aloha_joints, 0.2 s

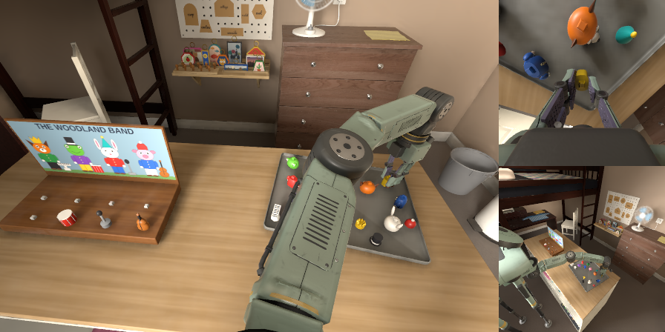R joints 13 98 101 41 77 89 11, 807 -384 830, 0 0 -100, 91 42 0, 21. Torso joints 618. Base. Head 5 42. Camera 239 7 1354, 74 6 -67, 9 -100 0
[0.231, 1.704, 1.763, 0.720, 1.338, 1.550, 0.197, 0.18, 0.618, 0.000, 0.000, 0.000, 0.086, 0.733]

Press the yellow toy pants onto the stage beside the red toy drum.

[0.237, 1.729, 1.753, 0.704, 1.329, 1.579, 0.205, 0.10, 0.618, 0.000, 0.000, 0.000, 0.087, 0.733]
